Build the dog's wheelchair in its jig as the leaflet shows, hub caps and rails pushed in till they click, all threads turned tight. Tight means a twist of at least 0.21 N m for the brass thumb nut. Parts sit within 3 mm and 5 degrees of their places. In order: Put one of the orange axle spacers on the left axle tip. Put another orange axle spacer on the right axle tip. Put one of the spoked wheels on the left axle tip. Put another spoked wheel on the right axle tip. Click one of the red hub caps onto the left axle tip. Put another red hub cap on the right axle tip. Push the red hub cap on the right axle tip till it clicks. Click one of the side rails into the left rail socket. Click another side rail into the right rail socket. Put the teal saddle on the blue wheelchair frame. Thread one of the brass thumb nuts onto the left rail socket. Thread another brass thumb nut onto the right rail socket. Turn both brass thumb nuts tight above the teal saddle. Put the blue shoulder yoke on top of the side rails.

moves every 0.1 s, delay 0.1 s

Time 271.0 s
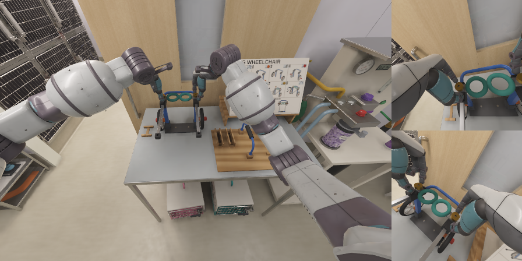C547 R498601408483599499457494590019t521530654i522586655m509554592e581612314 L450602404514598514544506411020t521470653i522414655m509446593e365571303 E497547

R500500500500489501500 L500500500500490501500
R500500500 L500500500500495501500
hold
Rt501500499
hold
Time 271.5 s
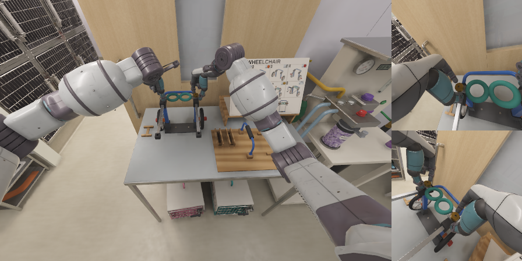C547 R498601408483599497446493584019t521530654i522586655m509554592e582611314 L450601404512598516555507417020t521470653i522414655m509446593e368572305 E497547

hold
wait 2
Lt500496500i500503500
Lt500492500i501507500
Lt500490500i501510500
Lt500489500i501511500
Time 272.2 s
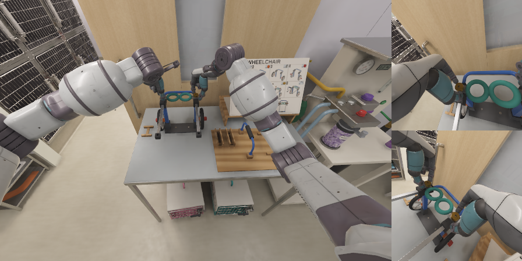C547 R498601408483599497446493584019t522530653i522586655m509554592e582612314 L450601404511598516555507417013t521465653i523419655m509446593e368572305 E497547

Lt500498499i500502499m500500499
Lt501488495i502512495m500500497
Lt502478491i504523490m500501496
Lt503473490i505527490m500500496
L502499500500503499500t503473491i505527490m500500496e498496499
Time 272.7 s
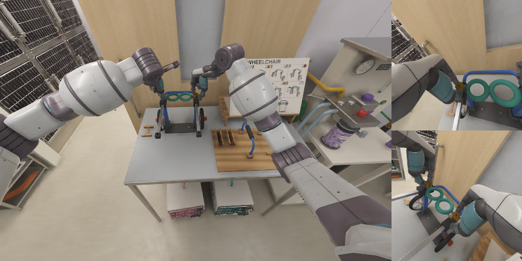C547 R498601408483599497446493584019t522530653i522586655m509554592e582612314 L450602404511598516555507417006t522461652i524423654m509446590e368572305 E497547

L505499500499508499500m500500496e496495497
L506500500499510499500t502475491m500500496
L505502500499508500500i504528489m500500496
L504503500500506500500
L504502500500506500500m500500496
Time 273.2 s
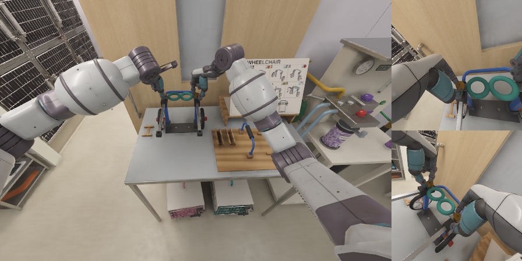C547 R498601408483599497446493584019t521530653i522586655m509554592e583612315 L451601405513598514547506412005t523459652i523423654m509445583e367571305 E497547

Rt500500501 L504503500500506500500
R501500500 L501500501500498500500
Lt500476491i505527489m500499498
hold
Rt499498500 L503500500
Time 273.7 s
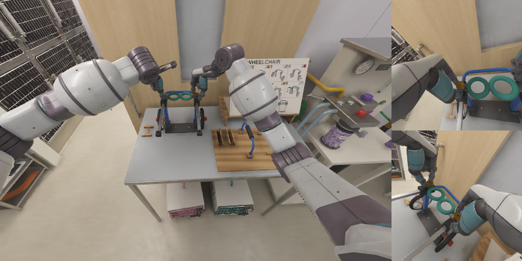C547 R498601408483599497446493584018t522532653i522586655m509554592e582612315 L450601405513598514547507412005t523459652i524423654m509445579e366571304 E497547

hold
Rt499498500 L500500500500500500500
hold
hold
Lt506481493i504523491
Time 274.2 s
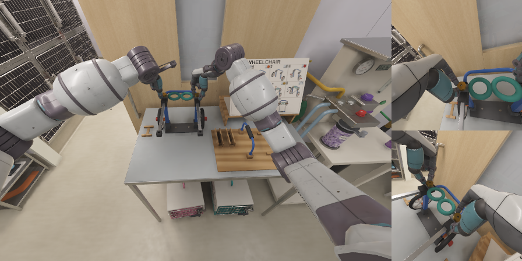C547 R498601408483599497446493584020t521530653i522586655m509554592e582612315 L450601405513598515547507412000t517451649i525429652m509444579e366571304 E497547

hold
hold
Rt501500500
hold
Li502520491
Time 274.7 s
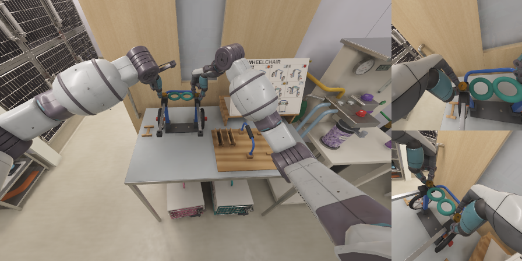C547 R498601408483599497446494584020t521530653i522586655m509554592e583612315 L449601405513598515547507412000t518450649i527430653m509444579e366571304 E497547

Rt501501500 Lt505492497i500513494m500500503
Lt504507502i498497500m500500507
Lt504519504i497486502m500503511
Lt505521504i497483502m500501506
Lt504519503i497485502m500500503
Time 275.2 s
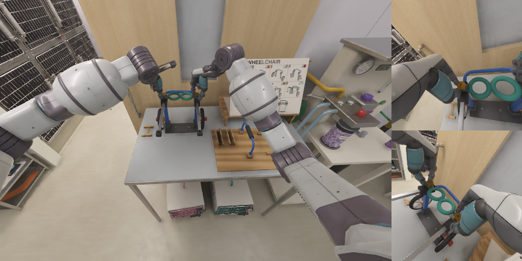C547 R498601408483599497446494584019t522531653i522586655m509554592e582612315 L450601405513598515547507412007t520461652i524421654m509447588e366571304 E497547

Lt501508501m500500503
Lt500501500i500499500m500500503
Lt499497500i500503500m500500503
Lm500499502
Li500502500
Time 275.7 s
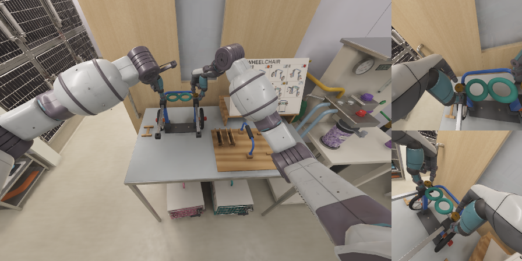C547 R498601408483599497446493584019t522531653i522586655m509554592e582612315 L450601405513598514547507412020t521470654i522413655m509446592e366571304 E497547

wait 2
Rt499503500i500497500
Rt500507500i501493500
Rt499510500i501491500
Rt500511500i501489500
Rt500502499i500497499
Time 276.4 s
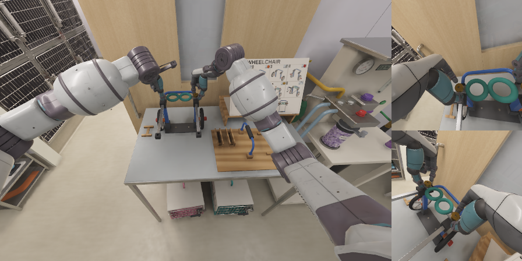C547 R498601408483599497446493584012t522536654i523581655m509554592e582612315 L450601405513598514547507412020t521470654i522414655m509446593e366571304 E497547

Rt501510496i502488496m500500498
Rt502521492i504478491m500499496
Rt503528490i505472489
Rt502525491i504475490m500500496
Rt503526491i505473490m500500496
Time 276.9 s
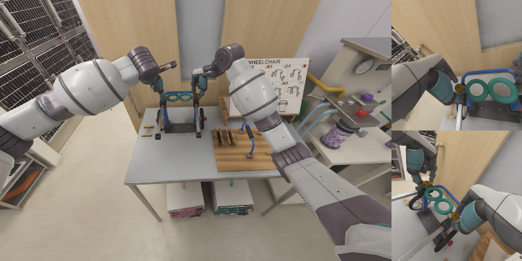C547 R498601408483599497446494584006t522539652i523579654m509553589e582611315 L450601405513598514547507412020t521470654i522414655m509446593e366571304 E497547

R498500499500503500500i505472490m500500496
R495500499500507501500m500500496
R494500498501511501500
R495500498501513501500t504527490m500500496
R495500498501513500500
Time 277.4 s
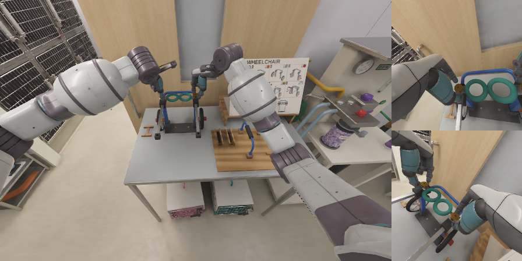C547 R497601408483598498454494589006t520539652i524578654m509554583e581612314 L450601405513598514547507412020t521470654i522414655m509446593e366571304 E497547

R496500499501513500500
R496500499501513501500t509526491m500501498
R497500499500513501500
R497500499500510501500
R496501499501506500500t512526491m500501499
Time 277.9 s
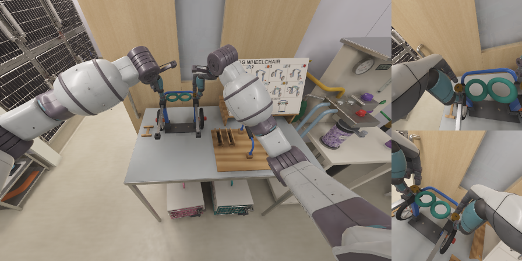C547 R497601408482598502476494597006t516540652i524578654m509555579e578615313 L450601405513598514547507412020t521470654i522414655m509446593e366571304 E497547

R496500499501502500500
hold
hold
R496500500
Rt513526491i504474490
hold
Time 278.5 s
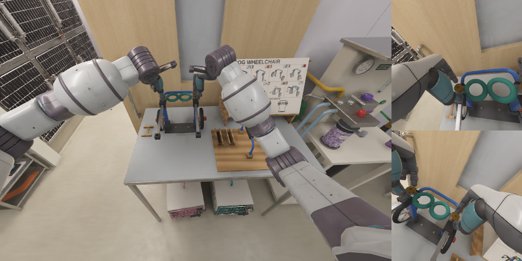C547 R497601408482598503481493598006t517540652i525578655m509556578e578615313 L450601405513598514547507412020t521470654i522414655m509446593e366571304 E497547

hold
R496501499500505501500
R496501499500511501500t514526491
R495501499501514501500
R495501499501514500500
R495501499500513500500
